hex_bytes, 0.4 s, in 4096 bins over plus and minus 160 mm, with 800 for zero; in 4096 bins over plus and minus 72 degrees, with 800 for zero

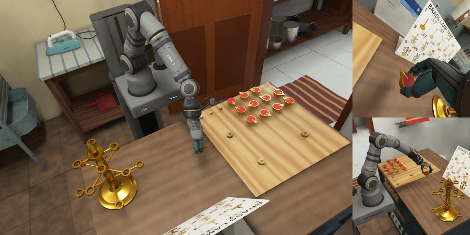R 1 705 539, 0 100 0, 1 0 -100, 35, tips 13 15 105, 18 62 105, 3 63 105. Base. Camera 830, -9 71 70, 99 12 0

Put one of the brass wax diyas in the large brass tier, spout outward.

48DB797EB8068049C7BE8800800800800800800800800800800800800
